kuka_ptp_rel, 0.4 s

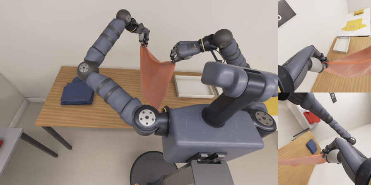R joints 87 16 -45 115 89 -79 -10, 381 78 681, 35 28 -89, -22 95 22, 0, tips 13 47 123, 23 53 126, 3 45 123, -13 47 121, -28 49 109. L joints 102 54 -77 86 112 -73 -7, 571 219 633, -6 -19 -98, -70 70 -9, 0, tips 14 -38 125, 21 -52 126, 2 -49 125, -12 -47 121, -28 -49 109. Torso joints 935. Base. Camera -177 284 1152, 60 -5 -80, 1 -100 7

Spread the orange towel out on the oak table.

R: PTP_REL {A1 2.65, A2 -3.97, A3 -2.00, A4 -2.87, A5 1.24, A6 -0.67, A7 -2.50}
L: PTP_REL {A1 3.04, A2 -0.50, A3 1.12, A4 -3.10, A5 -0.35, A6 -6.59, A7 -5.91}
L: GRIP(0.4)
SET_torso({t1 -1.5})
